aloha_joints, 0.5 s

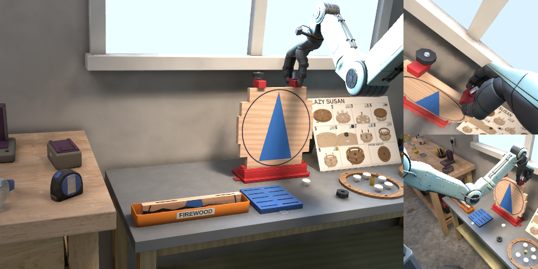R joints 29 41 84 6 -93 -8, 705 -299 364, -9 4 -100, 94 -32 -10, 42, tips 19 25 148, 31 85 150, 8 86 149, -13 51 68. Torso joints 733. Base. Camera -282 992 638, 72 -62 -31, -64 -77 6
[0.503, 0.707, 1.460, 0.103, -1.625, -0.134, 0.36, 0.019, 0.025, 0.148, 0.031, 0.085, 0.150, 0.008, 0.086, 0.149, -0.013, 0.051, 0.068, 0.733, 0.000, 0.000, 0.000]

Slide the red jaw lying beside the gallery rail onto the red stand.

[0.503, 0.707, 1.459, 0.103, -1.624, -0.134, 0.38, 0.019, 0.024, 0.148, 0.031, 0.086, 0.150, 0.008, 0.087, 0.149, -0.013, 0.051, 0.068, 0.733, 0.000, 0.000, 0.000]
